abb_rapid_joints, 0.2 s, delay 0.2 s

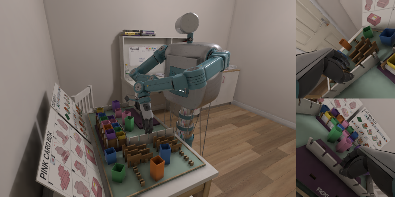R joints 49 34 -84 129 8 -102 90, 373 -114 80, 3 -4 -100, 99 -13 3, 6, tips 15 36 124, 24 58 126, 7 57 126. L joints 86 16 -102 77 61 -102 141, 532 172 113, 0 0 -100, -22 -97 0, 25, tips 15 -27 124, 24 -67 125, 7 -67 125. Torso joints 348. Base. Camera 948 743 564, -56 -75 -37, -81 59 2
T_ROB_R: MoveAbsJ [49.1,34.2,-83.5,129.0,8.3,-101.8,90.2], vmax, fine, tool0;
T_ROB_R: g_MoveTo 6.5;
T_ROB_R: Set_thumb [15.4,36.0,124.5];
T_ROB_R: Set_index [24.4,57.9,125.5];
T_ROB_R: Set_middle [6.5,57.0,125.9];
T_ROB_L: MoveAbsJ [85.5,16.1,-102.1,76.8,60.5,-102.4,140.5], vmax, fine, tool0;
T_ROB_L: g_MoveTo 25.3;
T_ROB_L: Set_thumb [15.3,-26.6,124.4];
T_ROB_L: Set_index [23.9,-66.8,125.2];
T_ROB_L: Set_middle [6.9,-67.1,125.4];
Set_torso [348.1];
Set_base [0.0,0.0,0.0];

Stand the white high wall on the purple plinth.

T_ROB_R: MoveAbsJ [56.0,47.5,-78.3,134.9,20.9,-87.7,75.9], vmax, fine, tool0;
T_ROB_R: g_MoveTo 25.4;
T_ROB_R: Set_thumb [15.4,26.0,124.5];
T_ROB_R: Set_index [24.4,66.9,125.5];
T_ROB_R: Set_middle [6.5,67.0,125.9];
T_ROB_L: MoveAbsJ [85.4,15.6,-102.1,75.9,59.9,-101.9,140.3], vmax, fine, tool0;
T_ROB_L: g_MoveTo 25.4;
T_ROB_L: Set_thumb [15.3,-27.0,124.0];
T_ROB_L: Set_middle [6.9,-67.0,125.5];
Set_torso [346.5];
Set_base [0.0,0.2,0.0];
